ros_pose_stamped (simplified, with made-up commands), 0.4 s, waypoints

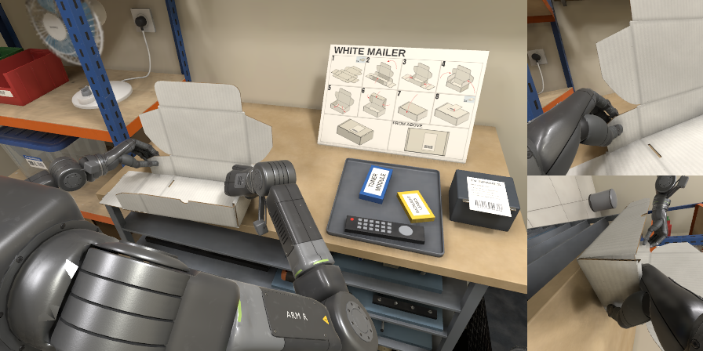R 516 -108 876, 65 6 -76, -9 100 -1, 6, tips 13 36 123, 21 57 124, 4 57 124, -12 58 121, -27 60 109. L 543 189 906, 48 -57 -67, -82 -2 -57, 0, tips 15 -43 124, 20 -59 125, 2 -51 124, -11 -47 119, -28 -53 110. Base. Camera -97 -415 1470, 72 31 -62, 34 -94 -7
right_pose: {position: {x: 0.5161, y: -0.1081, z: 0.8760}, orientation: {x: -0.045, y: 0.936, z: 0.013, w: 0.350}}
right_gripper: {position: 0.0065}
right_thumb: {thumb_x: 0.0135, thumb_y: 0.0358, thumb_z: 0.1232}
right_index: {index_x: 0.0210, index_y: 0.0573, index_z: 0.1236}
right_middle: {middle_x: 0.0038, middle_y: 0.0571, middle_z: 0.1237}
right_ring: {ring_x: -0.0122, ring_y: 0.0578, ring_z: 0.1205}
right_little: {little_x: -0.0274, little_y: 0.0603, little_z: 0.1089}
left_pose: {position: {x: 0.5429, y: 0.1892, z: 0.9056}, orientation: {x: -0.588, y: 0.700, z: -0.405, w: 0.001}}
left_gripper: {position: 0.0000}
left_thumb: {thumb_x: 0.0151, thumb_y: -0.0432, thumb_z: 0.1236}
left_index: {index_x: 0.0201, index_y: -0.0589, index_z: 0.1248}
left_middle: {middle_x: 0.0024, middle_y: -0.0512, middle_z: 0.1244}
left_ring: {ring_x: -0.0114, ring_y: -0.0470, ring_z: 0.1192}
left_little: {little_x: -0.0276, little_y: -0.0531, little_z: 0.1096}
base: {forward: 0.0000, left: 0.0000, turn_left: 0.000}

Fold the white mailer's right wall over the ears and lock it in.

right_pose: {position: {x: 0.5167, y: -0.1072, z: 0.8841}, orientation: {x: -0.048, y: 0.931, z: 0.018, w: 0.360}}
right_gripper: {position: 0.0004}
right_thumb: {thumb_x: 0.0147, thumb_y: 0.0500, thumb_z: 0.1183}
right_index: {index_x: 0.0208, index_y: 0.0542, index_z: 0.1226}
right_middle: {middle_x: 0.0039, middle_y: 0.0548, middle_z: 0.1233}
right_ring: {ring_x: -0.0122, ring_y: 0.0577, ring_z: 0.1206}
right_little: {little_x: -0.0274, little_y: 0.0596, little_z: 0.1085}
left_pose: {position: {x: 0.5430, y: 0.1873, z: 0.9046}, orientation: {x: -0.587, y: 0.700, z: -0.407, w: 0.002}}
left_thumb: {thumb_x: 0.0161, thumb_y: -0.0432, thumb_z: 0.1236}
left_index: {index_x: 0.0201, index_y: -0.0578, index_z: 0.1248}
left_middle: {middle_x: 0.0024, middle_y: -0.0502, middle_z: 0.1244}
left_ring: {ring_x: -0.0114, ring_y: -0.0461, ring_z: 0.1192}
left_little: {little_x: -0.0275, little_y: -0.0531, little_z: 0.1096}
base: {forward: -0.0001, left: 0.0000, turn_left: 0.000}
